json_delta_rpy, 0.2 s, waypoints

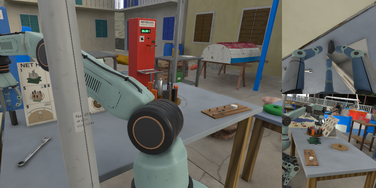R 566 334 94, -1 0 -100, 49 -87 0, 40, tips 0 -28 146, 24 14 147, -24 14 146. Base. Camera -358 275 403, 78 -54 -31, -56 -83 2

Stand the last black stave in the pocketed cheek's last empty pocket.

{"arm": {"position": {"x": -0.1, "y": -0.3, "z": -24.7}, "rotation": {"roll": 0.1, "pitch": -0.3, "yaw": 0.5}, "thumb": {"thumb_x": 0.0, "thumb_y": -0.1, "thumb_z": 0.0}, "index": {"index_x": 0.3, "index_y": -0.3, "index_z": -0.8}, "middle": {"middle_x": -0.1, "middle_y": 0.0, "middle_z": 0.0}}, "base": {"forward": 0.1, "left": 0.4, "turn_left": 0.0}}
